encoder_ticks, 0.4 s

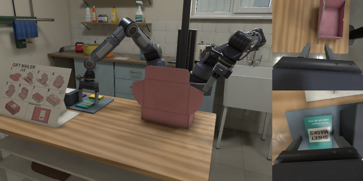R joints 0 55 -51 80 41 43 -56, 533 -447 35, 17 -1 -98, -2 -100 0, 102. L joints 31 54 56 57 -35 88 -79, 593 224 228, -4 -46 -89, -100 4 3, 45. Torso joints 579. Base. Camera 1515 272 498, -88 -36 -32, -39 92 1
2049,2676,1473,2964,2516,2533,1414,102,2396,2664,2690,2692,1648,3046,1154,45,579,0,0,2048

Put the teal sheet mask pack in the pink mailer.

2060,2688,1484,2958,2521,2522,1410,102,2396,2664,2690,2691,1648,3046,1154,45,579,0,0,2048
